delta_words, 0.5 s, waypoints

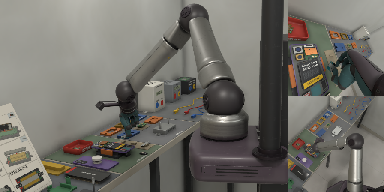R -85 586 1740, 13 99 2, -16 0 99, 2, tips 17 34 107, 18 58 108, 6 45 62, -11 42 56, -22 42 51. Camera 638, -1 24 97, 100 4 0

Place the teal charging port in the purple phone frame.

R left 1 near 32 tipnear 1 ccw 28 tipleft 4 close 2t500505498i501495498m500500500r500500500l501498501
